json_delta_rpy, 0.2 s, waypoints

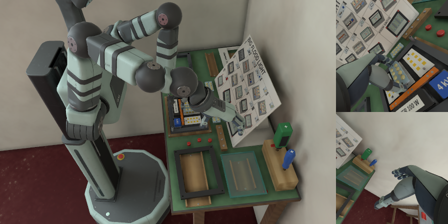R 496 -265 1223, 0 0 -100, 100 0 0, 81, tips 13 -10 103, 18 89 104, 3 90 105, -11 90 102. L 390 129 835, -3 -1 -100, -98 -18 3, 67, tips 13 1 105, 20 -78 106, 5 -78 106, -8 -35 50. Base. Camera 450 -748 1869, -12 63 -77, 99 10 -8

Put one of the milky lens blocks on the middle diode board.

{"right": {"position": {"x": 0.3, "y": 0.5, "z": 0.0}, "rotation": {"roll": -0.1, "pitch": 0.0, "yaw": 0.0}}, "left": {"position": {"x": 0.1, "y": 0.5, "z": -0.1}, "rotation": {"roll": 0.0, "pitch": 0.1, "yaw": 0.0}, "grip": 0.64, "thumb": {"thumb_x": -0.1, "thumb_y": -6.1, "thumb_z": 0.2}, "index": {"index_x": 0.0, "index_y": 4.0, "index_z": 0.0}, "middle": {"middle_x": 1.0, "middle_y": 3.0, "middle_z": -1.0}, "ring": {"ring_x": 0.0, "ring_y": 0.0, "ring_z": -0.1}}, "base": {"forward": 0.1, "left": 0.0, "turn_left": 0.0}}
